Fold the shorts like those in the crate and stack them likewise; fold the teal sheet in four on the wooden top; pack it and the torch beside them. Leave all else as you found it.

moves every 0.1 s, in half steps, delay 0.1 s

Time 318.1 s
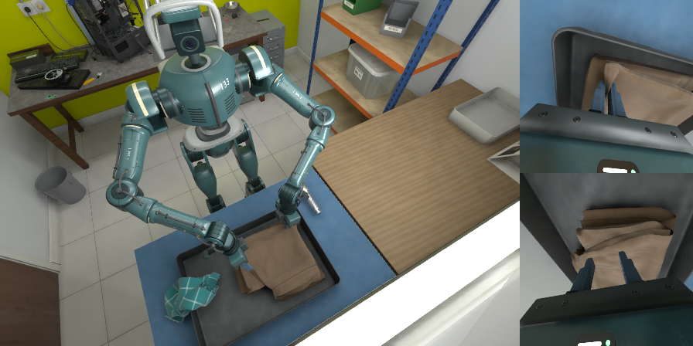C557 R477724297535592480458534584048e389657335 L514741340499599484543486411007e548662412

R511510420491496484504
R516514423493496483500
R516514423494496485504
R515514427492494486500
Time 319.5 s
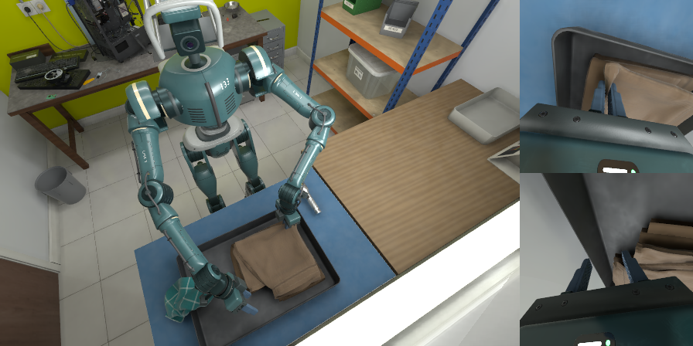C557 R482728268554580475462550578056e408667340 L514741340499599484543486411007e548662412

R519522507500500500460
R514518506500500500460
R504506501500500500460
R498500499500500500464
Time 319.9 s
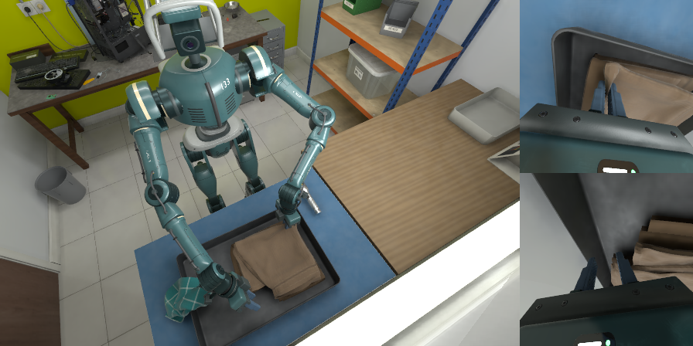C557 R484731269554580475462550578031e412668342 L514742340499599484543486411007e548662412

hold
hold
hold
R500500500
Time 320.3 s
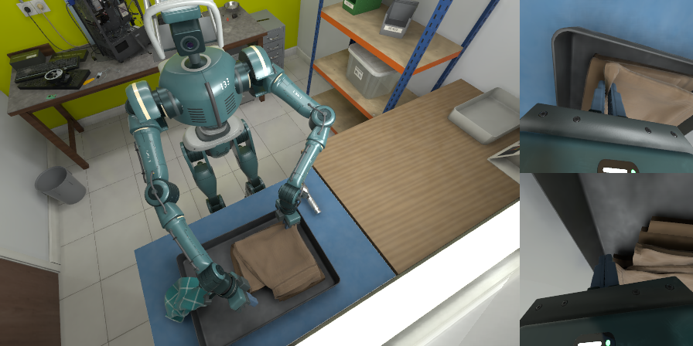C557 R484731269554580475462550578000e412668342 L514741340499599484543486411007e548662412

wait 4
L500510500
L498516501500500500515
L497514505
L498504507500500500513
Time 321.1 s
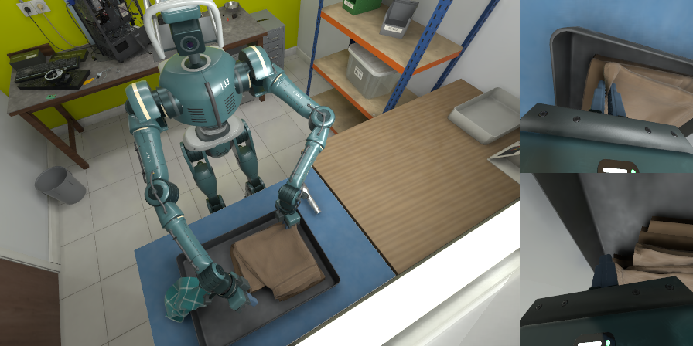C557 R484731269554580475462550578000e412668342 L514743340500599484543486411012e547663412

L501484504498500501500
L502464499e512476505
L501454496496500501500e514470506
L499452496496502501503
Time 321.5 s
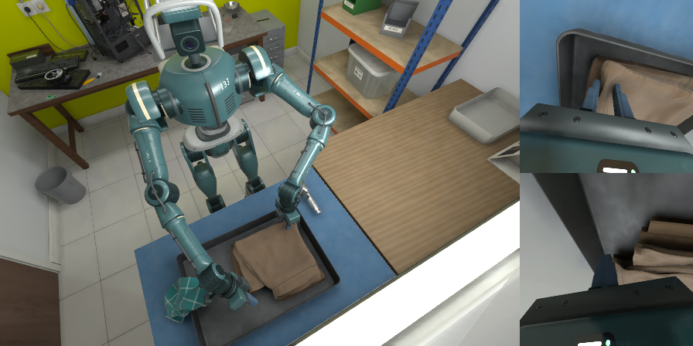C557 R484731269554580475462550578000e412668342 L514740341499599483543485411025e549661413

L501454498496502501500
L504454493494500502495
L525462468488500503500
L544472442482502503493
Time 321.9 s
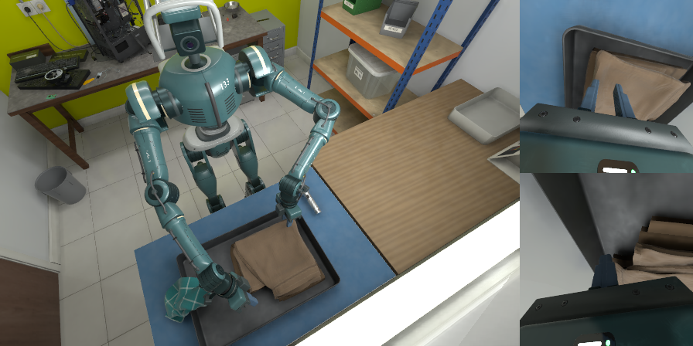C557 R484731269554580475462550578000e412668342 L514730340498598480543482411024e552656414

L555478427478504502500
L557478426478504502494
L557476426478504502500e494498493
L555478427478504504500e489502489
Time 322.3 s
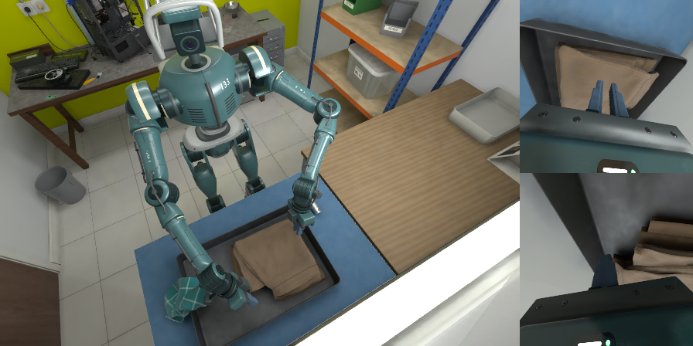C557 R484731269554580475462550578000e412668342 L525725326496594466541471414011e552656414

L555490435478504504500e489510489
L556502441481506505496
L555506443481506507500
L553508444481506507495
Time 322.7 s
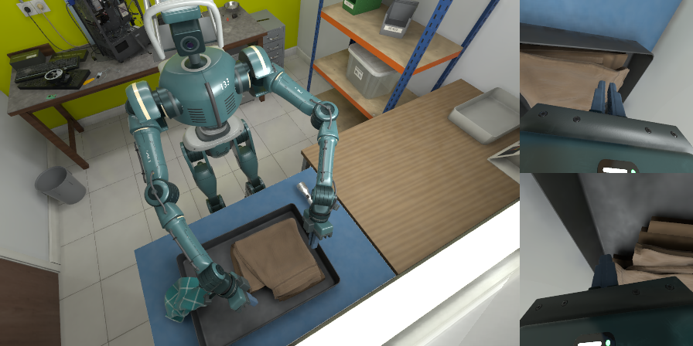C557 R484731269554580475462550578000e412668342 L537722312491588453539460417004e549658411

L547508454483506507500
L539506460487506506500
L534506466488504503500
L519506480492502502500
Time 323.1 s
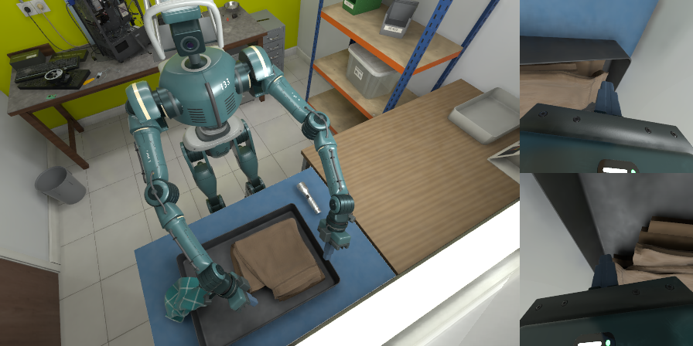C557 R484731269554580475462550578000e412668342 L547723302484581444538452421000e540664405

L509504493
hold
hold
hold
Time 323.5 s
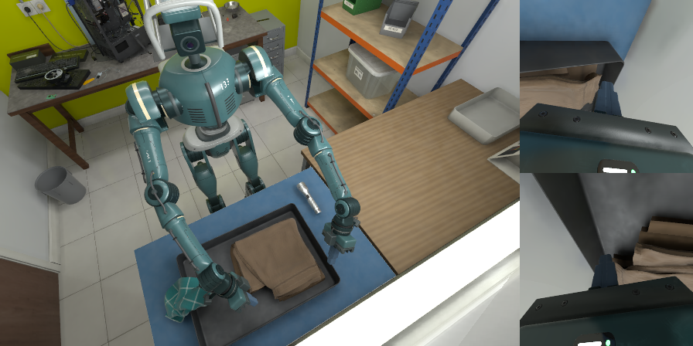C557 R484731269554580475462550578000e412668342 L550724299483579441538450422000e534664400

R500498500 L500498500
Re490500494 Le507502504
Re485506492 L502498499e514508506
Re481512491 Le517514508
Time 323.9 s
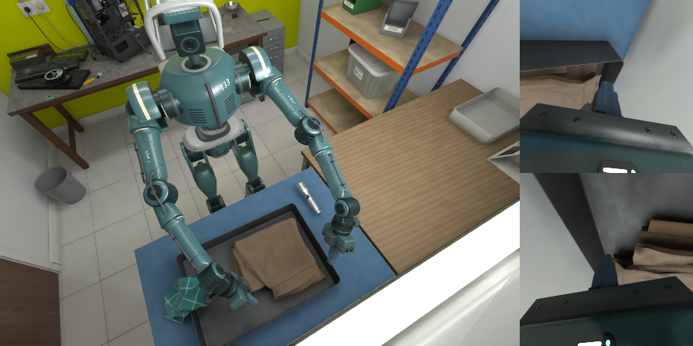C557 R484731269554580475462550578000e411668341 L550724299483579441538450422000e535664401

Re481514491 L500498500e519516509
Re481516491 Le519518509
Re481520491 Le517520510
Re481520491 Le517522508
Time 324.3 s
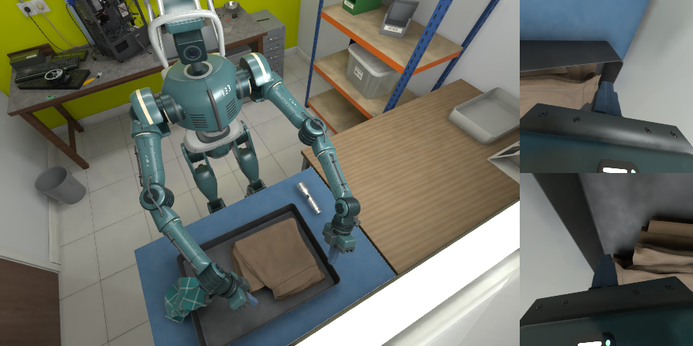C557 R484731269554580475462550578000e407671339 L550724299483579441538450422000e538667403

Re483522492 Le515522508
Re486520494 Le512520507
R500500500e488520493 Le512520505
Re490520494 Le509520504
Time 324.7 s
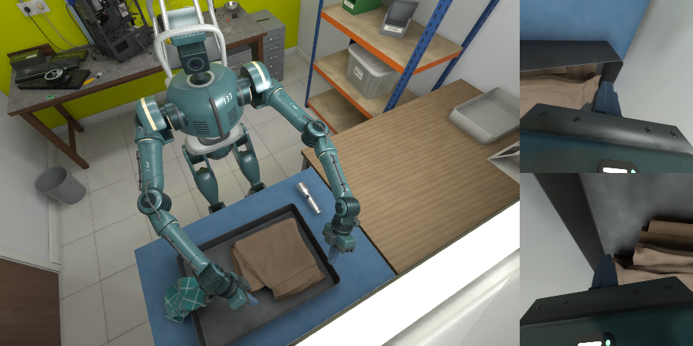C557 R484730269554580475462550578000e404675337 L550724299483579441538450422000e542672404

Re493518496 L498500501e507518502
Re495514497 Le505514503
R500500500e495510497 Le502512501
R502502499e499506498
